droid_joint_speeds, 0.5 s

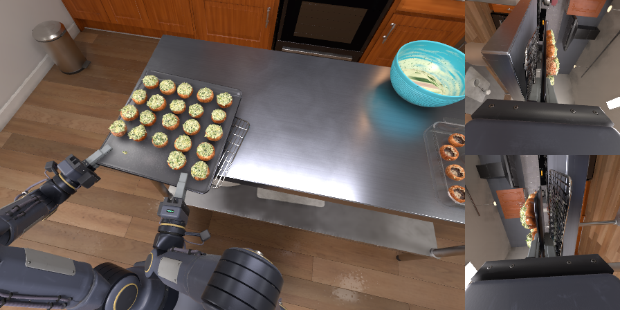R joints -68 38 6 127 68 -87 -126, 369 89 51, 100 7 2, 2 0 -100, 7. L joints -6 4 -61 125 -91 -82 125, 408 338 51, 87 -50 2, -2 0 100, 7. Torso joints 360. Camera 150 -94 676, 45 9 -89, 21 -98 0

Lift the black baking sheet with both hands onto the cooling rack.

[0.00, 0.03, 0.00, 0.00, 0.00, -0.01, 0.03, 1.00, 0.04, 0.07, 0.00, 0.00, 0.02, -0.07, -0.04, 1.00, 0.000]
